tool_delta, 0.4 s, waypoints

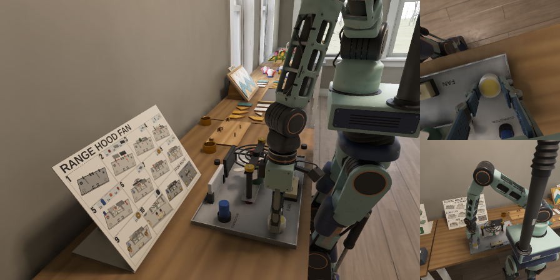R 151 492 527, 0 100 0, -36 0 -93, 44. Base. Camera 535, -2 44 90, 100 5 0

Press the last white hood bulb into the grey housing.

R500501501500500500491 B500500500
